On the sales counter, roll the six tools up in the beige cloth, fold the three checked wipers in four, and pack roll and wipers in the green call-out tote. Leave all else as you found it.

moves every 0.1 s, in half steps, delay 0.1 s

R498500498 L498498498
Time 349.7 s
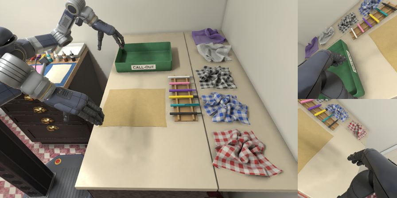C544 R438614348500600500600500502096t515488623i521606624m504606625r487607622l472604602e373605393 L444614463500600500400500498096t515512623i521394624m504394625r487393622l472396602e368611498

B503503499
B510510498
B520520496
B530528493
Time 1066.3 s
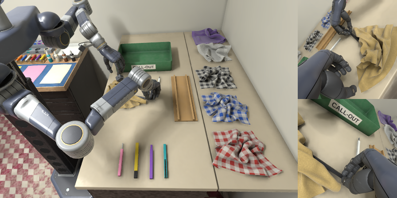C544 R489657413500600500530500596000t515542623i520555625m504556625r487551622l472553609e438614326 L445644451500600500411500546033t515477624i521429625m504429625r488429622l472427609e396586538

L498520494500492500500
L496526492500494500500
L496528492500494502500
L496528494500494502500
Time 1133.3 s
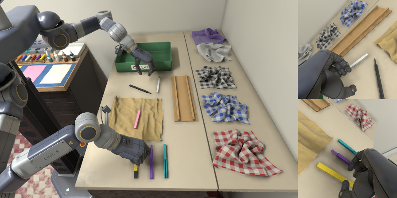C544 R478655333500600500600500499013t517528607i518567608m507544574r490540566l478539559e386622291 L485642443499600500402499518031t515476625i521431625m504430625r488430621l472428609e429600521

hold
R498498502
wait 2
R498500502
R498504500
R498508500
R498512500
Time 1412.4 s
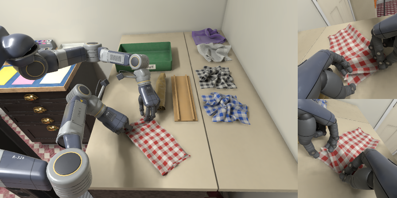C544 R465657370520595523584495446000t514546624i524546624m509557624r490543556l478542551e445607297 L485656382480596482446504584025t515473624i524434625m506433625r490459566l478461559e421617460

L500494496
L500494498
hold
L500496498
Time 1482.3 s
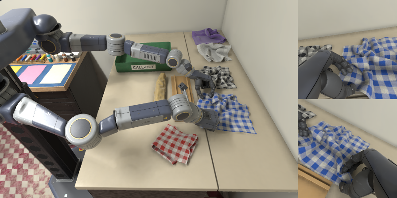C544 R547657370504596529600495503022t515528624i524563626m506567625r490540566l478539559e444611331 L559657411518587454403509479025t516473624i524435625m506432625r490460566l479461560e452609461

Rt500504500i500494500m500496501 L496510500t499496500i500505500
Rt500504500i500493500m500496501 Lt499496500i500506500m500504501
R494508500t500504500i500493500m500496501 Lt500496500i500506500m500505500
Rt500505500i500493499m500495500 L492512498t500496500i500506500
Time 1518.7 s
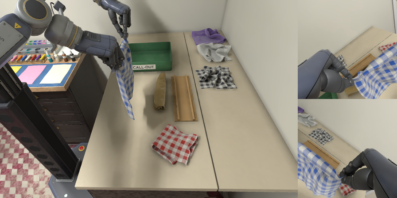C544 R466580372512597519598485514000t514542625i524550626m507552625r489543555l478542550e407551285 L469580426511597480404515523000t515462626i517448626m507455562r490457555l478458550e418533519

R468500501498496502500 L464500505502504502500
R474500503 L470500503
R480498501e496492498 L480500501
R486498501500498500500l501500501 L486500501502502500500r499500501
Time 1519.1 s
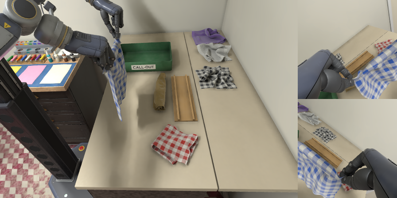C544 R459580372511598518598486516000t514542625i524550626m507552625r489543555l478542550e405551284 L462580427509598481404514526000t515462626i517448626m507455563r490457555l478458550e415533521

R492500500
hold
L498498500
hold
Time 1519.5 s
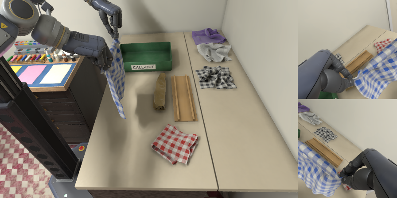C544 R458580372510598518598486517000t514542625i524550626m507552625r489543555l478542551e404550284 L461580427509598481405514527000t515462626i517448626m507455563r489457556l478458550e415533521

hold
hold
hold
hold
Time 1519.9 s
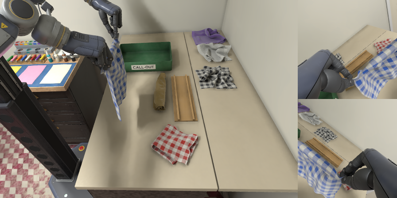C544 R458580372510598518598486517000t514542625i524550626m507552625r489543555l478542551e404550284 L461580427509598481405514527000t515462626i517448626m507455563r489457556l478458550e415533521

hold
hold
hold
hold
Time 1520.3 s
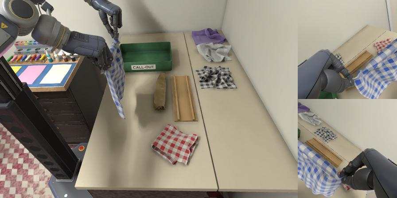C544 R458580372510598518598486517000t514542625i524550626m507552625r489543555l478542551e404550284 L461580427509598481405514527000t515462626i517448626m507455563r489457556l478458550e415533521

hold
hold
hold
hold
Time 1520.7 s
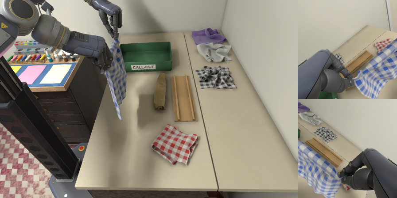C544 R458580372510598518598486517000t514542625i524550626m507552625r489543555l478542551e404550284 L461580427509598481405514526000t515462626i517448626m507455563r489457556l478458550e415533521

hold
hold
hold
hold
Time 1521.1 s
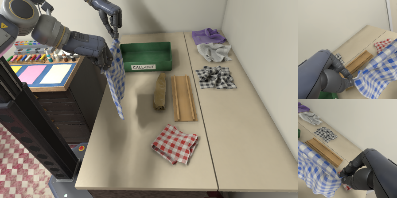C544 R458580372510598518598486517000t514542625i524550626m507552625r489543555l478542551e404550284 L461580427509598481405514526000t515462626i517448626m507455563r489457556l478458550e415533521

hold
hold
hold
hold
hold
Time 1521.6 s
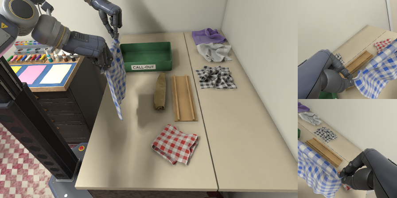C544 R458580372510598518598486517000t514542625i524550626m507552625r489543555l478542551e404550284 L461580427509598481405514526000t515462626i517448626m507455563r489457556l478458550e415533521

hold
R496502500 L494502500
R492506500 L492506500500500502500
R488512500 L490510502
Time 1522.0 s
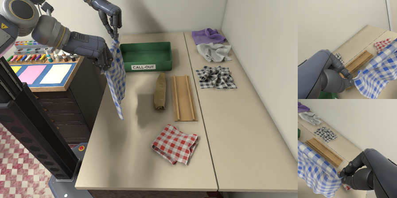C544 R458581372510598518598486517000t514542625i524550626m507552625r489543555l478542551e404550284 L460581427509598481405514526000t515462626i517448626m507455563r489457556l478458550e415533521

R486518499498498502500 L486514501e498500500
R484524499 L482520499500502502500
R482528499 L480524499
R480530499500500502500 L478524501500502502500
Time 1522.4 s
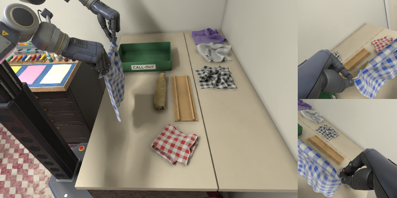C544 R455586372509598517598488518000t514542625i524550626m507552625r489543555l478542551e403553283 L457585426507598481405512527000t515462626i517448626m507455563r489457556l478458550e415534521

R480528499500498502500 L480524501
R480528499500498502500e484512497 L484524499502500502500
R480530499e486510499 L490524500
R486528499 L498522498
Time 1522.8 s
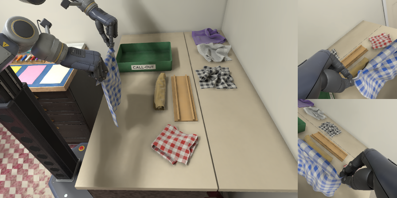C544 R451592372508598518598489519000t514542625i524550626m507552625r489543555l478542551e399557283 L454591426505598482404510528000t515462626i517448626m507455563r489457556l478458550e415538522

R494526498 L506522498
R504526498 L514522499
R512524498498500500500 L520520499
R518522497 L522520499500498498500t503473490i504521491
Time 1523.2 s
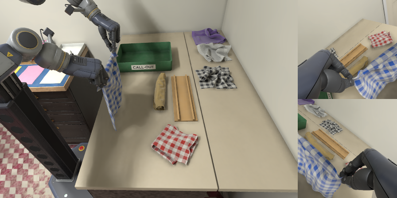C544 R452599371508598517598489519000t514542625i524551626m507552625r489543555l478542551e397562283 L457596426505598482404510528000t515462626i517448626m507455563r489457556l478458550e417543521

R522520497 L524520499e510514492
R524522497500502498500t503524491i496488495m499490495 L522520499498498498500t503475491i504519492e506512496
R524522497t504528488i495486494m498488493 L522522499t503473490i504522491
R524522497500502498500t505532486i495484493m498486492 L522524499t503470488i505526488
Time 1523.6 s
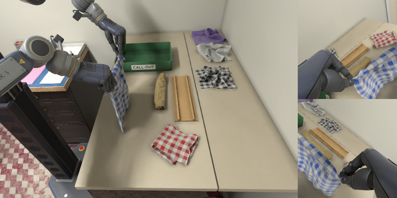C544 R457604371508598517598489518000t514542625i524551626m507552626r489543555l478542551e397564284 L462601426507598481404511526000t515461626i516448626m507455563r489457556l478458550e418545520

R524522497t506535483i495481491m499484491 L522522499500498498500t503474490i504522490
R524526497500502500500t508538480i497479490m501483490 L522524499t503468487i505526487
R524526497500502500500t508542477i495477489m500481489e508508506 L522524499500498500500t503470488i505525488r500500499
R524526499500502498500i493478489e510508508 L522524499500498500500t502475491i503522491
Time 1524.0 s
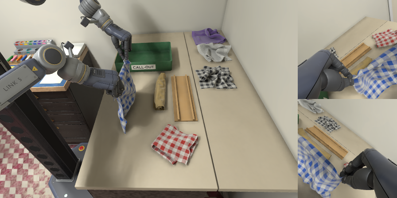C544 R464610370509598517598488517000t514543625i525550626m506552625r489543555l478542551e399567286 L468607425507598481404512525000t514460626i517447626m507455563r489457556l478458550e420550518

R526526499500502498500 L522526499500498498500
R524526497t506538480i493481491m498483490 L524526499500498498500
R524526499500502500500t505531485i494484493m499486492 L522524499
R526526499500502498500t503523491i496488495m499490495l500500499 L522524499500498500500e510510490
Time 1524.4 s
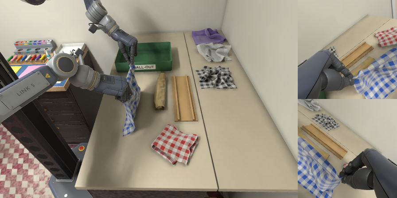C544 R469616370509598517598488516000t514542625i525550626m507551626r489543555l478542551e400569287 L474612425508598481404512524000t515460626i518448626m507455563r490457555l478458550e421554516

R526526497500502498500t503522492i495489496m499491495 L524524499e510512488
R524526497 L524524499500498498500e510514488
R524526499500502498500l501500500 L522524499500498498500
R524526499500504498500t503523491i496488495m498489495 L522526501
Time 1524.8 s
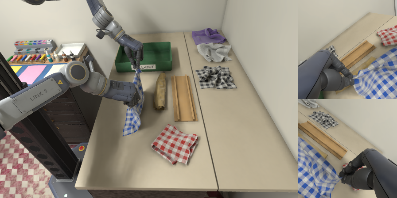C544 R475622370510598517598487514000t514542625i525550626m507552626r489543555l478542550e402572289 L479618424508598482403512523000t516460626i518448626m507455563r490457555l478458550e424557514

R524526497 L522526499500498500500
R526526497500502500500l500500501 L522524499500496498500
R526526499 L522524499
R524526499500502498500e514508513 L522524499
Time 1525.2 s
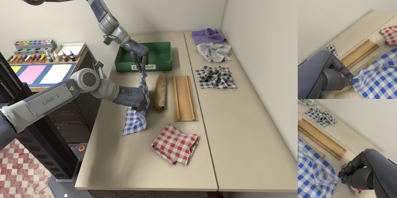C544 R482628369510598517598488512000t514542626i527549625m505552626r489543555l478542550e404575292 L485624424509598482403513521000t515460626i518448626m507455563r490457555l478458550e425561512

R524526497 L522524499500498500500
R520524499500502498500 L520520501
R516518499 L514516499
R512512498500502500500 L510510500
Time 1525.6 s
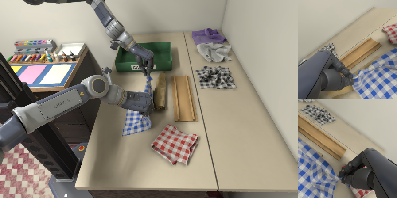C544 R487634369511598517598487511000t514542626i527549625m505552626r489543555l477542551e407578295 L490629424509598482403513520000t515460626i518448626m507455563r490457555l478458550e427564509

R508506498 L506506500e504502496
R502502500 Le504500496
hold
L496498500500498498500
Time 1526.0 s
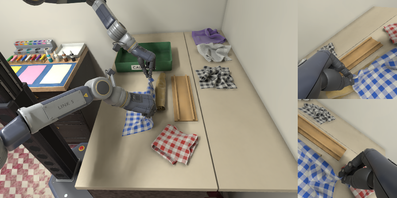C544 R489635369511598517599487511000t514542626i527549625m505552626r489543555l477542551e408578296 L492631424509598482403513520000t515460626i518448626m507455563r490457555l478458550e427565508

hold
hold
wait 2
R496496500 L496496502
R492494498500502498500 L494494500
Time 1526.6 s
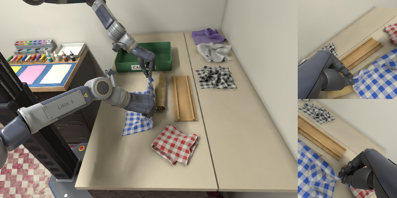C544 R489635369511598517599487510000t514542626i527549625m505552626r489543555l477542551e408578296 L491631424510598482403513519000t515460626i518448626m507455563r490457555l478458550e427565508

R490488496500504498500 L492490498500498500500
R486484495500504500500 L488486498500496500500
R484482493500504500500 L486482497500494500500e502494502
R484482493500506500500 L484482497500494500500e502494502
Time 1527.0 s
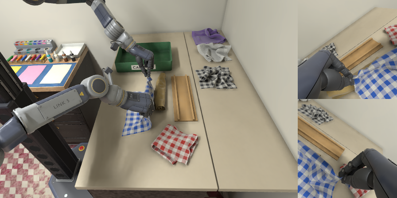C544 R486632368513598516599486507000t514542626i527549625m505552626r489543555l477542551e405579295 L489628423510598482402513516000t515460626i518448626m507455563r490457555l478458550e427565508

R486482495500506500500 L486484495500496500500e502496500
R486484495500504500500 L488486498500496500500e502498500
R490488496500502500500 L490490498
R494492498500502500500 L494492500
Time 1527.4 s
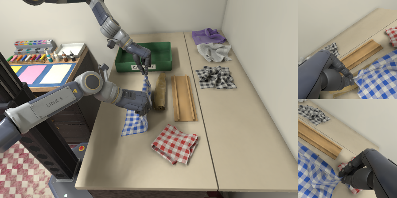C544 R484629367513598516599486504000t514542626i527549625m505552626r489543555l477542551e404579294 L487625422511598482402513514000t515460626i518448626m507455563r490457555l478458550e427565508

R496494500
R496498500 L496498502
hold
hold
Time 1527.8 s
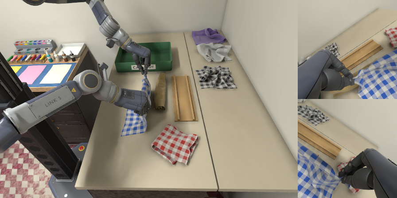C544 R484629367513598516599486503000t514542626i527549625m505552626r489543555l477542551e403579293 L487625422511598482402513514000t515460626i518448626m507455563r490457555l478458550e427564508

hold
hold
hold
R496500500 L496502500500498500500
R494504500 L494504500
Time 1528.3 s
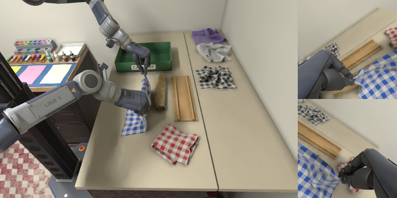C544 R484629367513598516599486503000t514542626i527549625m505552626r489543555l477542551e403579293 L487625422511598482402513514000t515460626i518448626m507455563r490457555l478458550e427564509

R492508500 L488508502
R490512500500500502500 L484514501502500502500
R488516502500502504500e500500500 L482518501502498504500
R486518501500502504500 L480522501
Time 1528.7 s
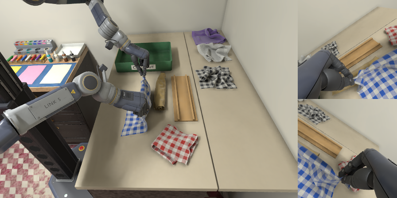C544 R483630367513598516599487503000t514542626i527549625m505552626r489543555l477542551e402580294 L485627422510598483402512513000t515460626i518448626m507455563r490457555l478458550e426566508

R484520501500500504500 L478522501500498502500
R484520499500500504500 L478522501500498504500
R484520499500502504500 L480522501502498504500
R484520501 L478522501e498508498
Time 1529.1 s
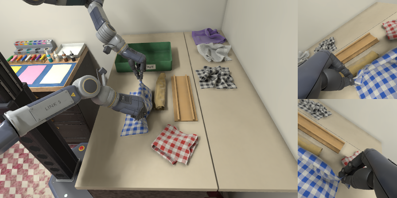C544 R480635367509598516599490502000t514542626i527549625m505552626r489543555l477542551e401581294 L480632423508598483401510511000t515460626i518448626m507455563r490457555l478458550e424570508

R486520501500500504500 L480522501502498504500
R486520501500500504500 L482522501
R488520500500502504500 L484522501500498504500
R488520500500502506500 L486522501500498506500
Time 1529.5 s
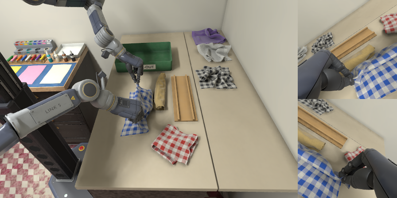C544 R477640367507598516600493502000t514542626i527549625m505552626r489543555l477542551e399584295 L476637423505599484401507510000t515460626i518448626m507455563r490457555l478458550e423572508

R490520500500500506500 L488522502
R490520500500500504500 L490524502502500504500
R490520500500502504500e504500502 L490524502502500506500
R490520500500502506500e508498502 L490524500500500506500
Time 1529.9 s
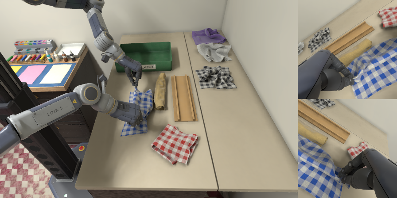C544 R475645367503599516600497501000t514542626i527549625m505552626r489543555l477542551e399585296 L474643423502599484400503509000t515460626i518448626m507455563r490457555l478458550e422575507

R492518500500500506500 L490522500500498504500
R490518500500500506500 L490522502500498504500
R492516500 L490520502502500504500
R494512500500500502500 L492516502502500504500e506500494
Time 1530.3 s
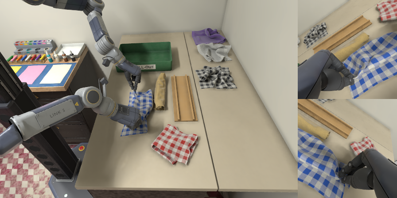C544 R473649367499599516600501500000t514542626i527549625m505552626r489543555l477542551e399585296 L472648423498599484400499508000t515460626i518448626m507455563r490457555l478458550e422577506

R494508500500500502500 L494512500e506498496
R496504500 L496506500500500502500
L496502500
hold
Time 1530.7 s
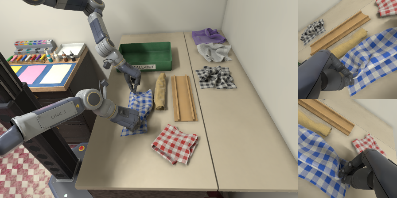C544 R472652367497599516600503500000t514542626i527549625m505552626r489543555l477542551e399586297 L471651423496599485400497508000t515460626i518448626m507455563r490457555l478458550e422578505

hold
R496498500500500504500 L496498502500500502500
R494496500500500508500 L494496502500500506500
R492494500500498512500 L494494502502502512500
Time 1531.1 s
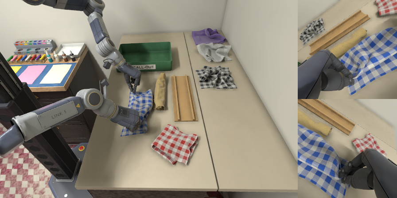C544 R472651367494599516600506500000t514542626i527549625m505552626r489543555l477542551e401585296 L470651423493599485401495509000t515460626i518448626m507455563r490457555l478458550e423577505

R490494500499498518500 L492494502501504518500
R488492500499498522500 L490496502501504520500
R488490500499496522500 L488494502501502522500t502474490i503524490
R488490500499496522500t503525490i493489495m500488494 L488492502503502524500t502475490i502522490
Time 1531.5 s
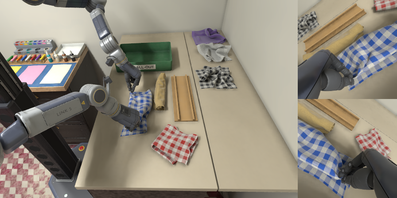C544 R469650367481597515598519502000t514542625i527549625m505552626r489543555l477542551e405581296 L468650423480597486402482511000t515460626i518448626m507455563r490457555l478458550e426573505

R486492499501498522500t504529488i493487495m500486493 L488492502503504522500t503472489i504525488
R486492499501498522500t505533485i492485493m500485491e526478503 L488494502501504520500t504468487i505529486e520476491
R490492500499496518500t506536483i493482492m500483490 L490494504501504518500t504465484i506533482
R492494500499496514500t505540479i490482491m497481488 L492496502501504514500t506462481i508537479
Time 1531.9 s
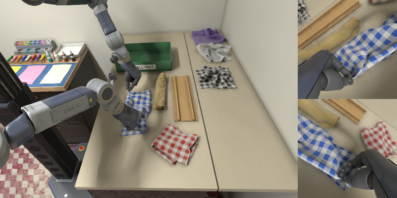C544 R466648367463592515593536504000t515543625i528550626m508552626r489543555l477542551e412575297 L465648423463592488408464513000t514458626i517447626m507455563r490457555l478458550e432566503

R494496502500498510500t506543476i489480490m496479487 L494498502502502510500t506458478i508539476
Rt506540480i491481491m497481489 Lt507457476i509540474
R496498500t507543476i491479489m497479487
Lt507458477
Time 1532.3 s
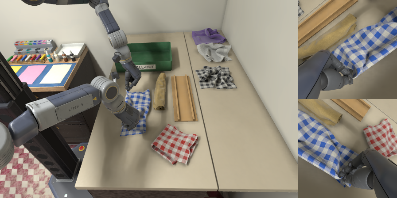C544 R465648367459590514591541505000t514543625i526550626m506551626r489543555l477542551e413575297 L464648423458590489409460514000t513457625i517448626m507455563r490457555l478458550e432566502

L498498502
hold
hold
R498502498 L498502502
R500504498 L498506502
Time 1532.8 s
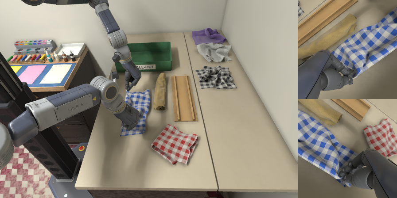C544 R465648367459590514591540505000t514544625i526551626m507551626r489543555l477542551e413575297 L464648423458590489409460514000t513457625i517448626m507455563r490457555l478458550e432566502

R500508500500500498500 L500510502500500498500
R500512500 L500512500
R502516498500500496500 L500514500500498496500
R504516498 L500514500
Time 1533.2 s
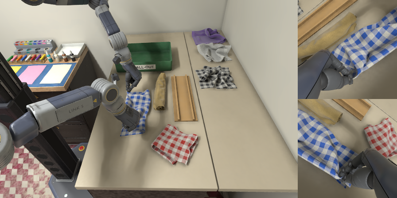C544 R466650367460591515592540505000t514544625i526551626m507551626r489543555l477542551e413576298 L465650423459591489409461514000t513457625i517448626m507455563r490457555l478458550e432567502

R502514500500500496500 L502514500500500496500
R502512502500500494500 L504512500500500494500
R506510500500502492500 L506508500500498492500
R508506498500502492500t505536482i492481491m498482489 L506504500500498492500t507460479i508537477
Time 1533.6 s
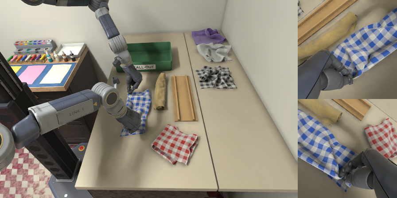C544 R467653367464592515593536505000t514544625i526551626m507551626r489543555l477542551e412578298 L466654423463592489408464513000t513457625i517448626m507455563r490457555l478458550e431569501

R508504498500502490500t504528488i494485493m498486492l500500499 L506502498498498490500t505466484i506532483
R508502500500502488500t503522491i495488495m499489494 L508502498498498490500t505467485i506530484e498504500
R508500502498502490500l501500500 L508502500498498490500t504473489i504525488m500500499e500502498
R508502502498502490500i497486494 L510502500500498490500t504477491i504521491
